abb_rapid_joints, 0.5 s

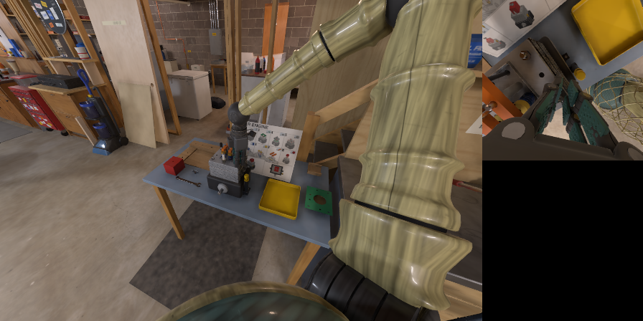R joints 155 35 8 118 -49 -49 -46, 626 -352 216, 0 0 -100, -97 26 0, 12. Torso joints 600. Base. Head -32 38. Camera 123 -47 681, 67 -42 -62, -53 -85 0
MoveAbsJ [155.4,34.5,7.9,118.4,-48.7,-48.8,-46.0], vmax, fine, tool0;
g_MoveTo 12.3;
Set_torso [599.7];
Set_base [0.0,0.0,0.0];
Set_head [-32.1,38.0];

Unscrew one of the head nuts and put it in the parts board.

MoveAbsJ [156.9,18.6,-2.4,120.4,-26.7,-37.5,5.4], vmax, fine, tool0;
g_MoveTo 27.3;
Set_base [0.1,0.0,0.0];
Set_head [-31.9,37.9];
